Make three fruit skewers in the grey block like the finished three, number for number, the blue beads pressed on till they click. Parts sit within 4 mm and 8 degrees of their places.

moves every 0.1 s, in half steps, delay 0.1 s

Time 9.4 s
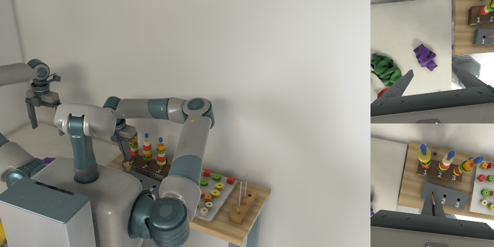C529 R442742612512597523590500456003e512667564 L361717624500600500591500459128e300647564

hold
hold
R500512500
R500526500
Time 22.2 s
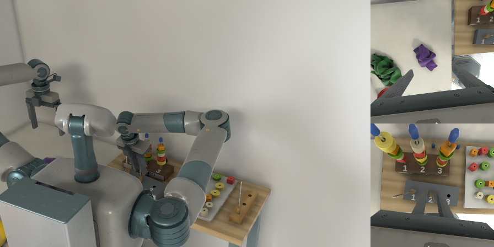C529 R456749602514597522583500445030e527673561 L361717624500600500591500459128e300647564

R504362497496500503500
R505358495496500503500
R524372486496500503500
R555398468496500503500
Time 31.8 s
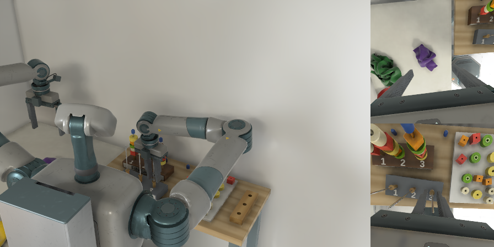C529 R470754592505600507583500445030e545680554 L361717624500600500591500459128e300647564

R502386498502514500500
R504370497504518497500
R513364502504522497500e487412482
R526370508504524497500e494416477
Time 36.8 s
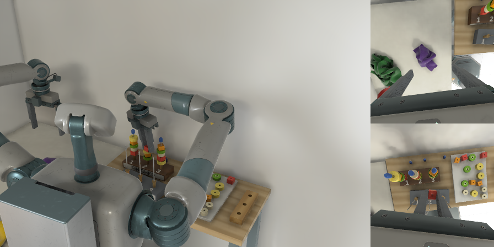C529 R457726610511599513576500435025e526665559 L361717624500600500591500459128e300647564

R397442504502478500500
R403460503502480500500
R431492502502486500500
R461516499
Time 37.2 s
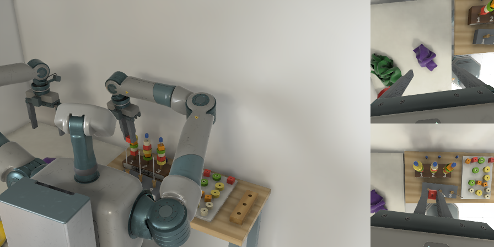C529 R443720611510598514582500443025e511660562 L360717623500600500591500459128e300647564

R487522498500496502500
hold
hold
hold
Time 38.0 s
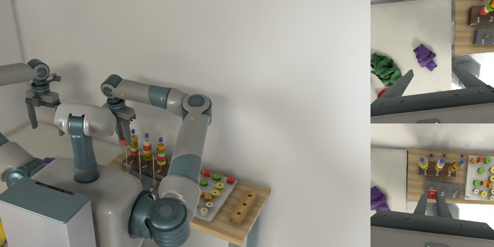C529 R441726611509599514583500445025e511664563 L361717623500600500591500459128e300647564

R502574498
R502592498
R501604496
R499602496
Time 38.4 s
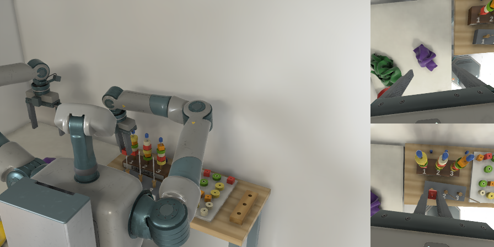C529 R441740611509599514583500445025e512672565 L361717624500600500591500459128e300647564

R499590496
R499566496
R502544498
R502526498
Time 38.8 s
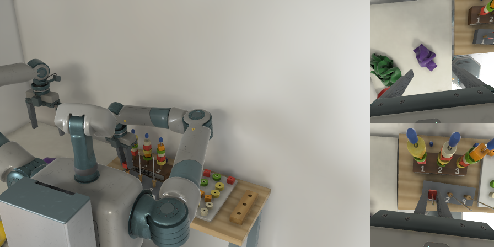C529 R441753611509599514583500445025e512680567 L361717624500600500591500459128e300647564

R502514498
R502506498
R502502498500500500512
hold
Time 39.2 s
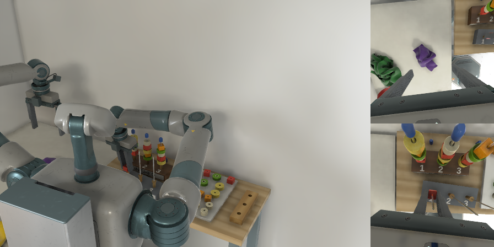C529 R441755611509598514583500445037e512681567 L361717624500600500591500459128e300647564

hold
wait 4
R500460498500498500500
R500422498500494500500
R500384498502488500500
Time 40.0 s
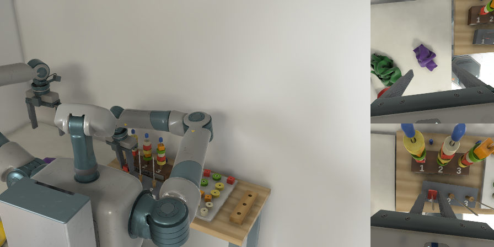C529 R441753611509599514584500445037e512678566 L361717624500600500591500459128e300647564

R501372496500482500500
R505366495500480500500
R512368490500478500500
R533380480500478500500
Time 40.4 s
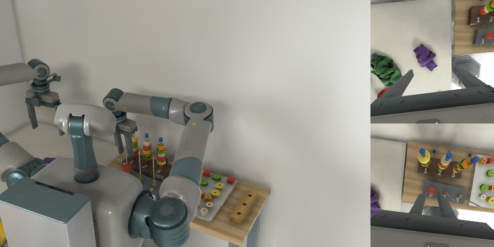C529 R441731611508599515589500454037e513666564 L361717623500600500591500459128e300647564

R557398466500480500500
R585436450500480500500
R601474439500480500500
R610508436500480500500
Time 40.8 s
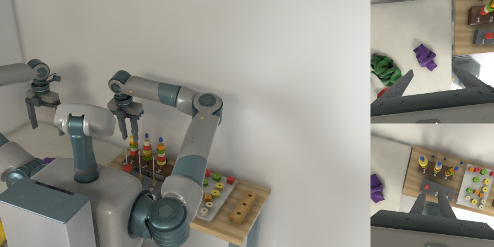C529 R453715604505598517594501467037e527660557 L361717623500600500591500459128e300647564

R612528433500480500500e619524450
R612538433498478498500e618530445
R610542434498478498500
R609544436498480498500
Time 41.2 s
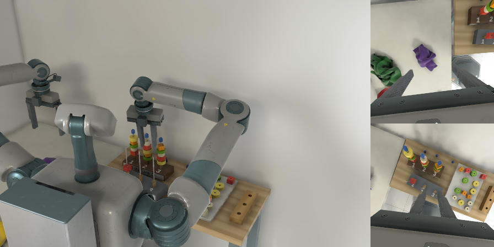C529 R470720595504598518598500478037e548664548 L361717624500600500591500459128e300647564

R609548436498480500500
R603558439500480500500
R595572443500480500500
R579590452500480498500
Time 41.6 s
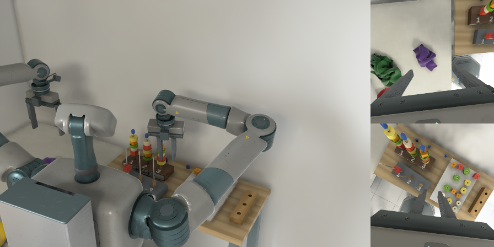C529 R490731583501598518600501492037e566674535 L361717623500600500591500459128e300647564

R564604460498480498500e562572446
R546612472498480498500
R531610480500482500500
R516592487500486500500
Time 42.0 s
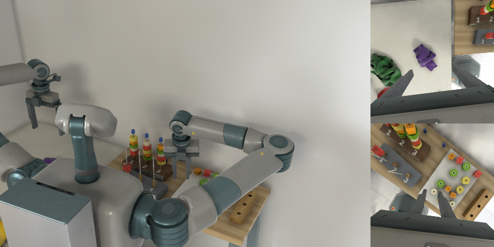C529 R499747578500598517600500502037e575686527 L361717624500600500591500459128e300647564

R509568492
R501538496
hold
hold
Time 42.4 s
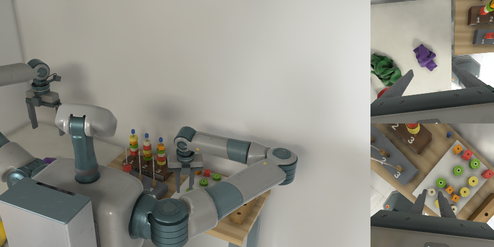C529 R501758577499598517600500507037e577693526 L361717624500600500591500459128e300647564

R502498498
hold
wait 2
R500518498
R500536498
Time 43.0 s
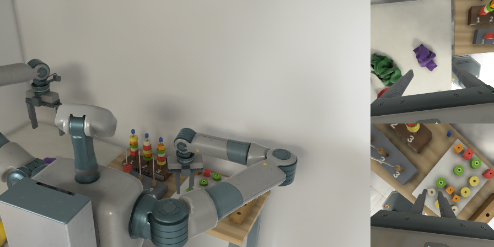C529 R501759577499598518600500507037e577693526 L361717624500600500591500459128e300647564

R502546498
R502538498
R502526498
R500514498
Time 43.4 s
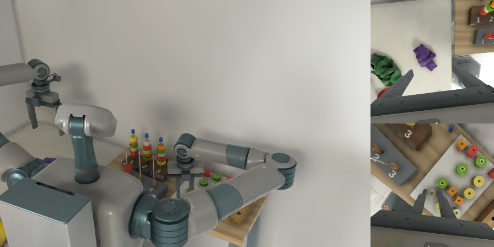C529 R501766577499598517600500507037e577698526 L361717624500600500591500459128e300647564

R500506498
R500502498
hold
R502500498500500500487
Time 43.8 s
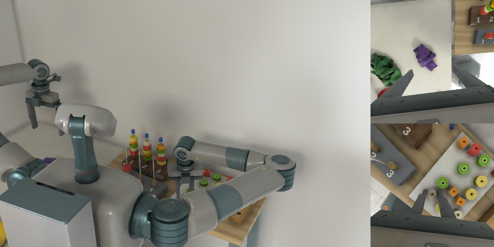C529 R500767577499598517600500507037e577699526 L361717624500600500591500459128e300647564

hold
hold
hold
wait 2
R500458498500502500500
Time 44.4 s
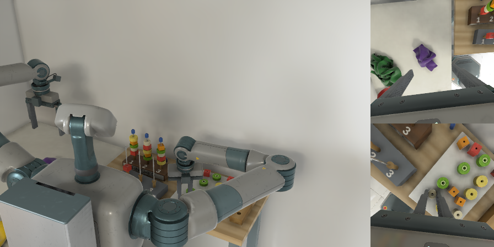C529 R501767577499598517600500507026e577699526 L361717624500600500591500459128e300647564

R498418500
R489378504500504500500e490420512
R481366507500504500500e481410518
R468364514500506500500e468408528
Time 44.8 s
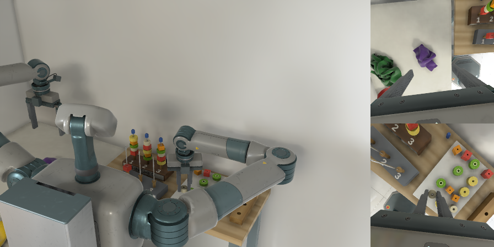C529 R498748579499598518600500505026e575688528 L361717623500600500591500459128e300647564

R457368522500506500500e456416538
R439382533500506500500e440420551
R424394542500506500500
R405414551500506500500
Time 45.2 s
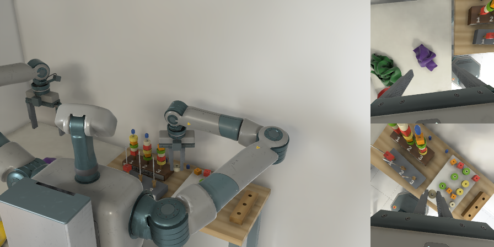C529 R490730584500598517600500501026e566673535 L361717624500600500591500459128e300647564

R394432557500506500500
R385454561500506500500
R381472564502506500500
R380490566502506502500
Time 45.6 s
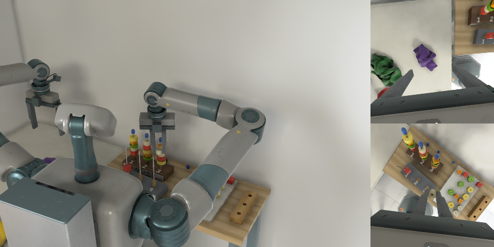C529 R471720594501599517600500498026e547666549 L361717624500600500591500459128e300647564

R380500566502504502500
R382508566502504502500e378500558
R387512561502504500500e381502550
R409512551502504500500e401502536
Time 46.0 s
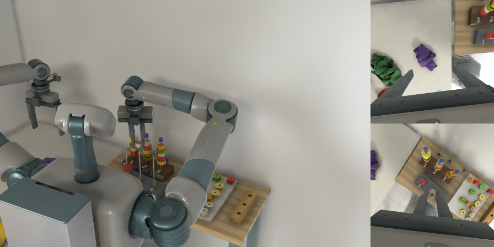C529 R450721606501599516600500495026e526665559 L361717624500600500591500459128e300647564

R433508536
R465504520
hold
R498500500502500502500
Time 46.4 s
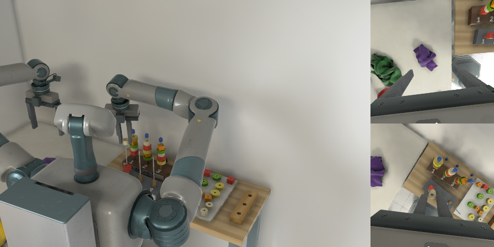C529 R441722611502599517600499494026e516665562 L361717624500600500591500459128e300647564

R502498498
R502498498502500502500
hold
hold
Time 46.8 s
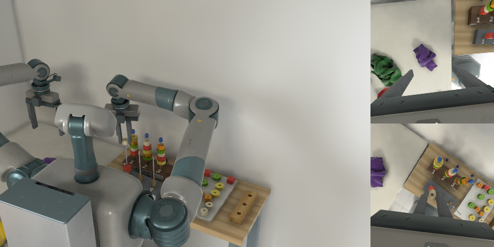C529 R441723611501598518600500494026e517665562 L361717624500600500591500459128e300647564

R501512496
R499526496
R499546496
R502560498
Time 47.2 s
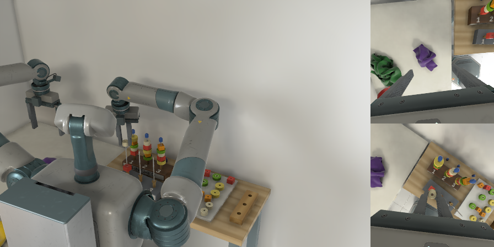C529 R441726611501598518600500494026e517667563 L361717623500600500591500459128e300647564

R502578498
R502586498
R501584496
R500574498
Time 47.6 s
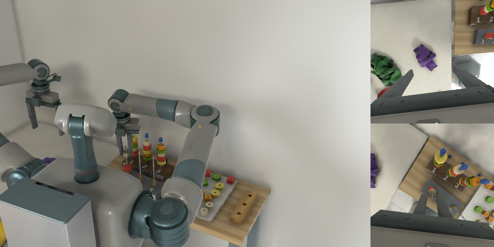C529 R441741611501598518600500494026e518675565 L361717624500600500591500459128e300647564

R501556496500500500500
R500538498
R502522498
R502512498
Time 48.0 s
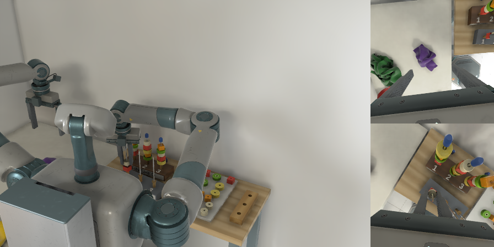C529 R441749611501598517600500494026e518680565 L361717624500600500591500459128e300647564

hold
R502500498500500500513
hold
hold
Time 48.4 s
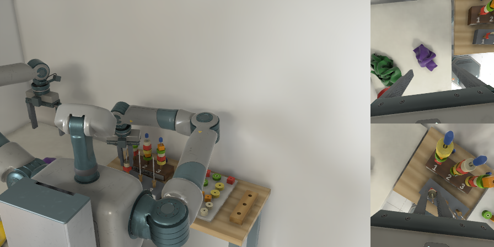C529 R441750611501598517600500494039e518681565 L361717624500600500591500459128e300647564

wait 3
R499460496
R499420496
R502382498
R508372497
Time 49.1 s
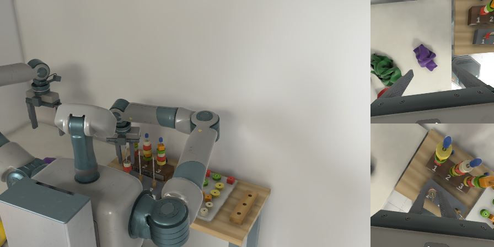C529 R441742611501598517600500494039e518675564 L361717624500600500591500459128e300647564

R530376495
R555394492
R587442489
R613492484
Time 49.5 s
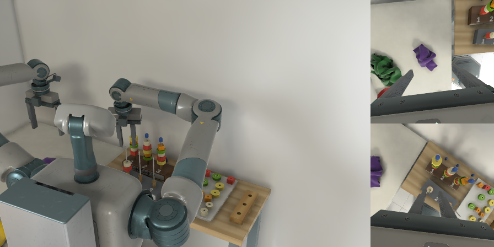C529 R446722611501598518600500494039e523665560 L360717624500600500591500459128e300647564

R625532484
R627550484500500500509
R623556484
R623556484
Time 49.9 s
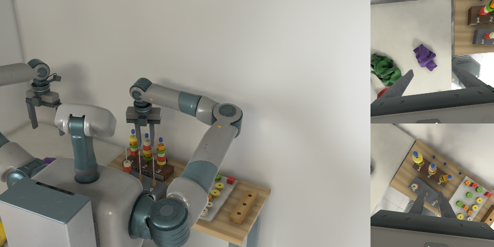C529 R467727609501598518600500494049e542671553 L361717624500600500591500459128e300647564

R625556484
R625556484
R625556484e585540440
R625556484e582536435
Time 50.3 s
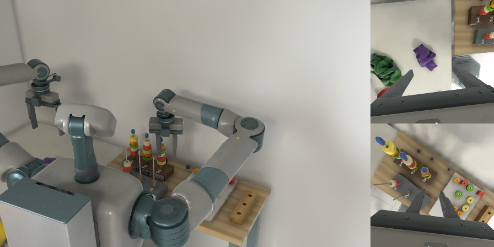C529 R488737606501598518600500494048e559679543 L361717623500600500591500459128e300647564

R625556484
R623556484
R615560486
R601564486
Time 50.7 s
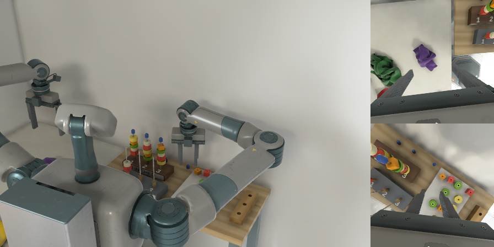C529 R510747604501598518600500494048e572685532 L361717623500600500591500459128e300647564

R569560490
R537552493
R511534496
hold
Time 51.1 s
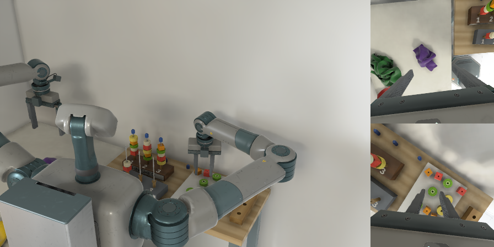C529 R521757603501598517600500494048e576691526 L361717623500600500591500459128e300647564

hold
hold
hold
R502518498
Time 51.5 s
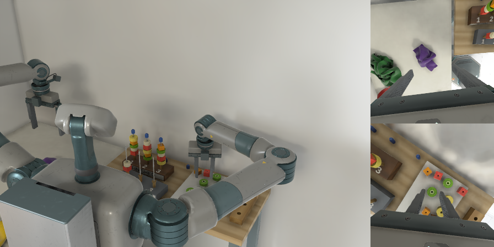C529 R521759603501598517600500494048e576692526 L361717624500600500591500459128e300647564

R502536498
R502546498
R502538498
R500524498
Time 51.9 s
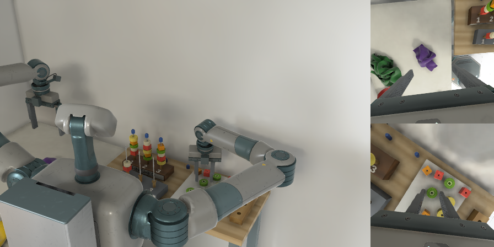C529 R521765603501598517600500494048e576695527 L361717624500600500591500459128e300647564

R500514498
R500506498
R502504498
hold
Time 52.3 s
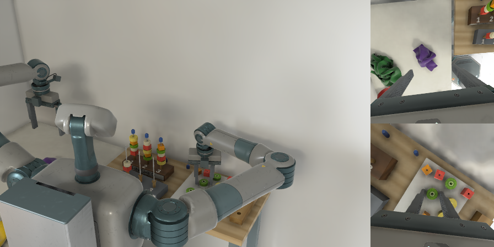C529 R521767603501598517600500494048e576697527 L361717624500600500591500459128e300647564

R502500498500500500485
hold
hold
hold
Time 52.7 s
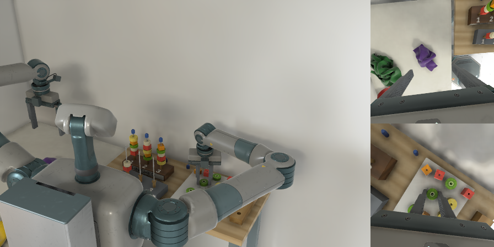C529 R521767603501598517600500494035e576697527 L361717624500600500591500459128e300647564

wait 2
R487462498500502500500
R471428499
R438410505500504500500
R408420506500506500500
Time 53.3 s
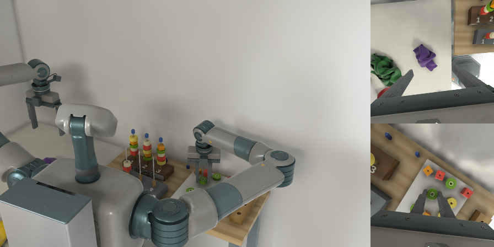C529 R517759603501598517600500493035e574692529 L361717623500600500591500459128e300647564

R384430510500506500500e432452573
R378434511500506500500
R378436511500506500500
R378436509
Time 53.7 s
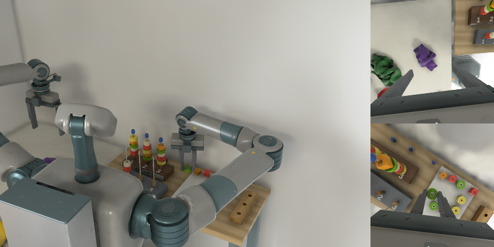C529 R499748605502598517599500489035e562684541 L361717624500600500591500459128e300647564

R375438508500506502500
R376436510
R376436510500506502500
R378436509502506500500
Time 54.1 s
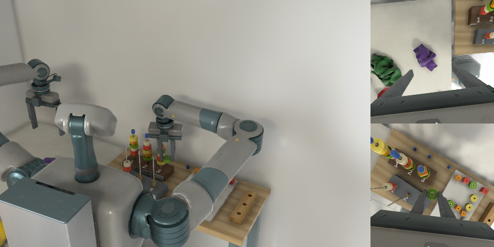C529 R478738607502599517599500486035e546676552 L361717624500600500591500459128e300647564

R378438509502506500500
R378436509
R380438509500504502500
R388444508500504502500
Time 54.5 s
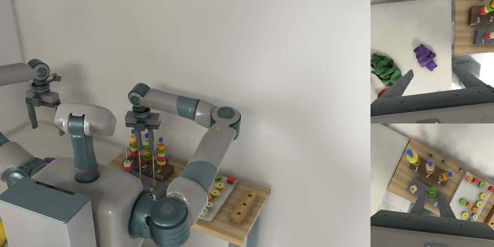C529 R454726610503598517598500483035e527668560 L361717624500600500591500459128e300647564

R414468505500504500500
R442492504
R472504501
hold
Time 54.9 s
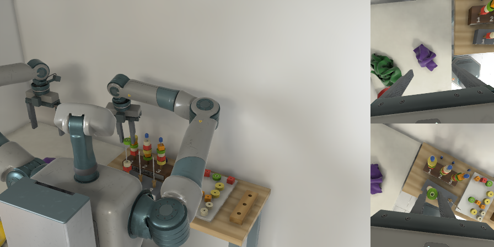C529 R442722611504599517598499481035e515666563 L360717624500600500591500459128e300646564

hold
hold
hold
R500514498
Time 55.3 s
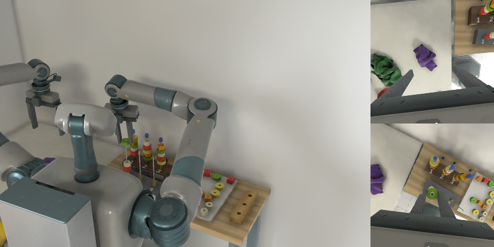C529 R441723611504598517598500481035e515666563 L361717623500600500591500459128e300647564

R499534496
R499558496
R501574496
R502582498
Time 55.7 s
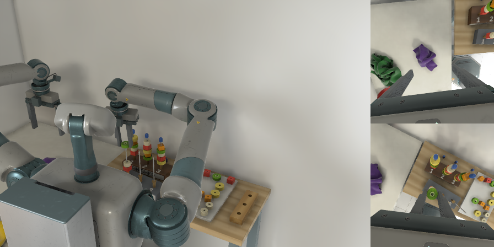C529 R441729611504598517598500481035e516671564 L361717624500600500591500459128e300647564

R502580498
R501564496
R499546496
R502526498
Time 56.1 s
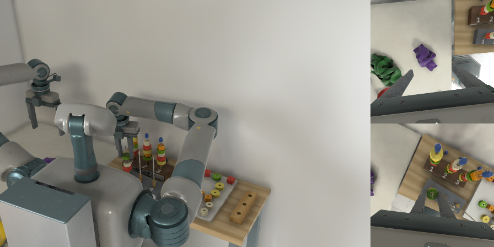C529 R441743611504598517598500481035e517678565 L361717624500600500591500459128e300647564

R502516498
hold
R500502498500502502513
hold
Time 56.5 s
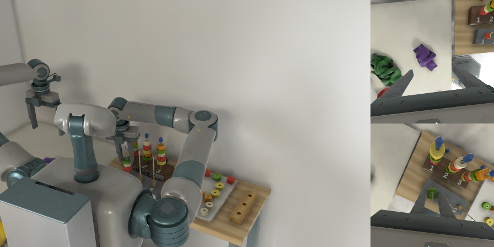C529 R441745611504598517598500481036e517679566 L361717624500600500591500459128e300647564

hold
hold
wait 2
R501458496500504500500
R501418496500508500500
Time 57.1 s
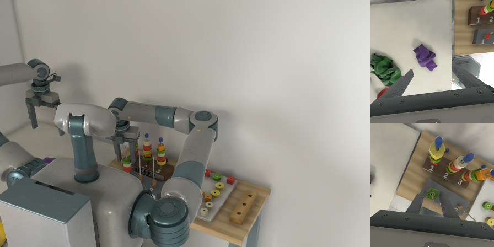C529 R441746611503599517598500480048e517679566 L361717624500600500591500459128e300647564

R504378497502514500500
R512370498500520500500
R541380503500522500500
R574406507500524500500
